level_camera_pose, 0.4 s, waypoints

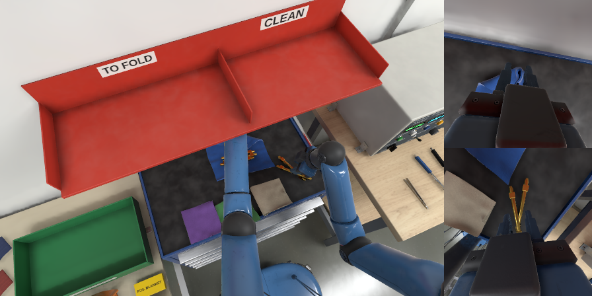R 259 926 376, -20 96 20, 46 -9 88, 30. L -20 932 563, -21 82 54, 93 0 36, 28. Base. Camera 991, -2 90 44, 100 2 0
R565731344480596520546491588030 L495733391479582554593500536028 B500500500

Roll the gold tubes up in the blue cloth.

L490726368476576560593500537028
